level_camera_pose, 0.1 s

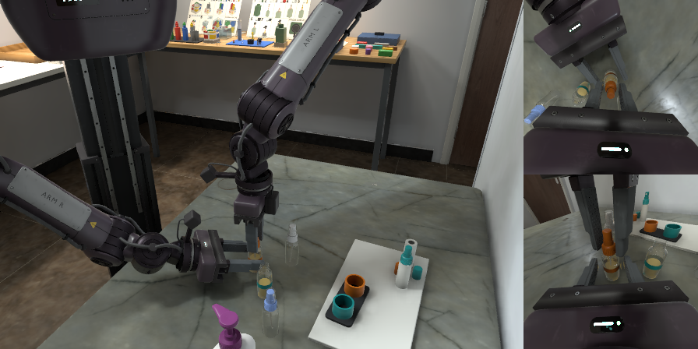R -23 539 645, 93 26 26, 27 0 -96, 48. L -20 498 645, 0 100 0, 26 0 97, 30. Base. Camera 573, -1 47 88, 100 1 0
R494635411593526526527500404048 L495624411500600500526500597030 B500500500

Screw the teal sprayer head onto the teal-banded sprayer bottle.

R493634411 L495623411500600500526500597030
